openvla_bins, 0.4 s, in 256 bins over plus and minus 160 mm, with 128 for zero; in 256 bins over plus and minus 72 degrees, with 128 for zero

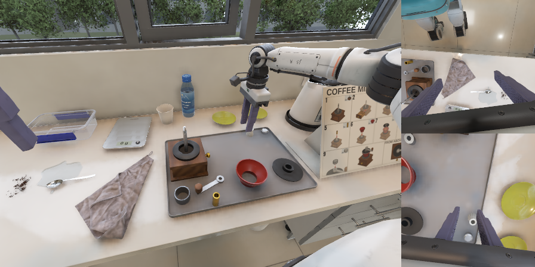R 186 -36 645, 0 77 64, -20 -63 75, 42. L -291 24 182, 0 77 64, -91 26 -31, 128. Base. Camera 467, 0 -77 -64

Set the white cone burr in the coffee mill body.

152 119 146 128 128 128 84 128 128 128 128 128 128 255 128 128 128
